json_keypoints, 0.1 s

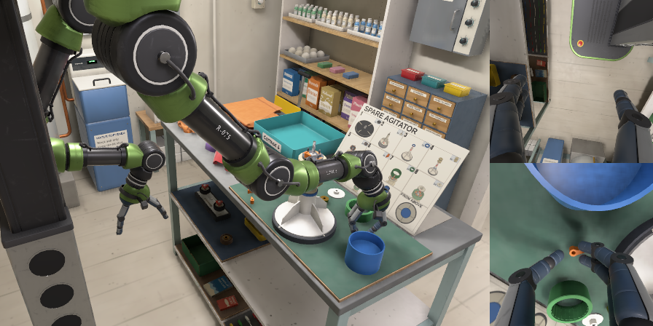R 699 -194 897, -6 4 -100, -84 53 7, 21, tips 0 -20 146, 12 19 147, -12 18 147. L 152 221 844, 10 0 -99, -99 0 -10, 126, tips 0 75 145, 12 -74 147, -12 -74 147. Base. Camera -85 -790 1645, 45 74 -50, 86 -50 3
{"right": {"points": [706.2, -198.5, 1016.3, 716.2, -204.9, 895.1, 681.5, -182.9, 898.1], "thumb": [0.0, -19.8, 145.9], "index": [11.5, 18.6, 146.8], "middle": [-11.5, 18.5, 146.8]}, "left": {"points": [140.2, 220.6, 963.0, 79.7, 220.5, 836.2, 225.1, 220.6, 851.0], "thumb": [0.0, 75.2, 145.4], "index": [11.5, -74.1, 146.5], "middle": [-11.5, -74.1, 146.5]}, "base": [0.0, 0.0, 0.000]}

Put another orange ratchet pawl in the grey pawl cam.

{"right": {"points": [706.3, -198.8, 1009.3, 716.7, -205.5, 888.2, 681.5, -183.2, 891.1], "thumb": [0.0, -20.3, 145.9], "index": [11.5, 18.7, 146.8], "middle": [-11.5, 18.1, 146.7]}, "left": {"points": [139.9, 220.6, 963.0, 79.5, 220.6, 836.2, 224.9, 220.6, 851.1]}, "base": [0.0, -0.1, 0.000]}
